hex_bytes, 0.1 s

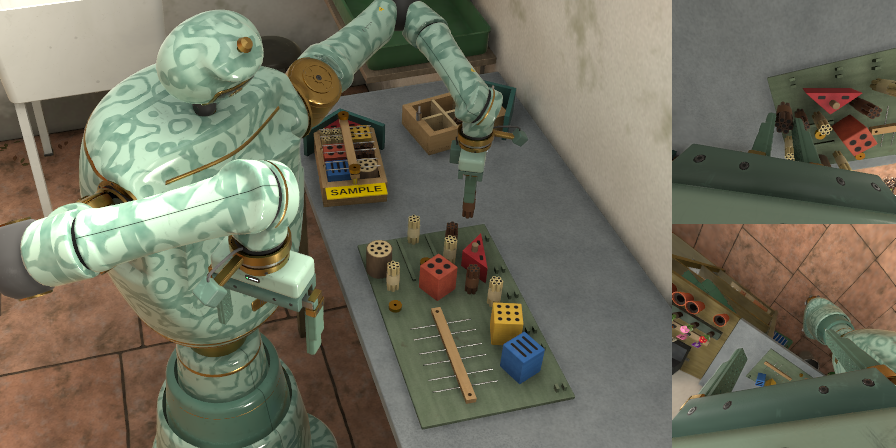R -97 806 711, 0 100 1, -91 -1 41, 110. L 248 1134 1354, 1 100 0, -22 1 -97, 24. Base. Camera 1262, -1 67 74, 100 2 0

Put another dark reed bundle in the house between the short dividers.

8008008008008008000007F17797287FB8077CCD17800800800
